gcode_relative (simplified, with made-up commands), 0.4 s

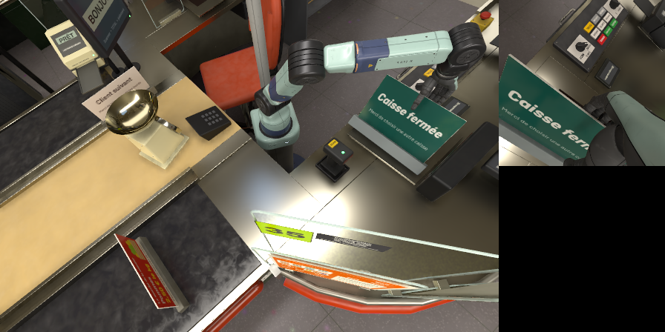R 283 447 194, 24 -41 -88, -43 77 -47, 60, tips 15 9 125, 21 84 125, 4 84 125, -13 85 122, -28 87 109. Camera 754 -91 949, -46 -6 -89, 18 97 -16

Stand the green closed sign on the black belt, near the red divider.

G91 G1 X2.8 Y-11.8 Z2.4 A2.9 B1.6 C0.1 S59.6
